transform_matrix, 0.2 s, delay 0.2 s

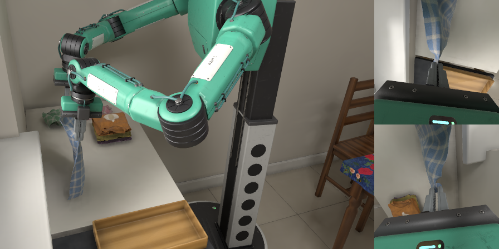R 600 8 1055, 17 3 -99, 97 16 17, 6. L 563 232 1053, 16 2 -99, -98 -15 -16, 2. Base. Camera 501 1206 1633, -24 -84 -49, -97 23 7
right matrix: -0.163 0.972 0.167 0.600 0.987 0.160 0.031 0.008 0.003 0.170 -0.985 1.055; gripper: 0.006
left matrix: 0.151 -0.976 0.157 0.563 -0.988 -0.150 0.022 0.232 0.003 -0.159 -0.987 1.053; gripper: 0.002
base: 0.000 0.000 0.000

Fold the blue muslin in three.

right matrix: -0.162 0.972 0.170 0.602 0.987 0.159 0.031 0.008 0.003 0.173 -0.985 1.060; gripper: 0.004
left matrix: 0.151 -0.975 0.165 0.565 -0.989 -0.149 0.023 0.232 0.002 -0.166 -0.986 1.059; gripper: 0.000
